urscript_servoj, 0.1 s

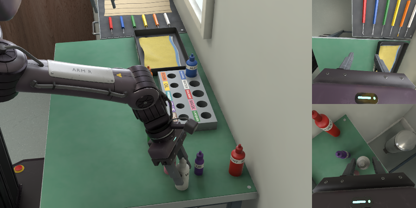R joints 47 67 -69 85 -48 -29 124, 534 -457 853, 36 -21 -91, -50 -87 0, 48. L joints 98 86 -115 128 -66 -17 38, 373 331 951, 21 -1 -98, 98 0 21, 60. Torso joints 803. Base. Camera 383 -1126 1610, 10 78 -62, 99 -13 -1
servoj([0.8169, 1.1682, -1.2061, 1.4749, -0.8299, -0.5115, 2.1647]) # right
rq_move(144) # right
servoj([1.7129, 1.5050, -2.0145, 2.2296, -1.1515, -0.3035, 0.6636]) # left
rq_move(116) # left
set_torso([0.803])
set_base([0.000, 0.000, 0.0000])

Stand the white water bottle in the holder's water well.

servoj([0.8177, 1.1678, -1.2058, 1.4741, -0.8319, -0.5110, 2.1649]) # right
rq_move(153) # right
set_base([0.000, 0.000, 0.0003])
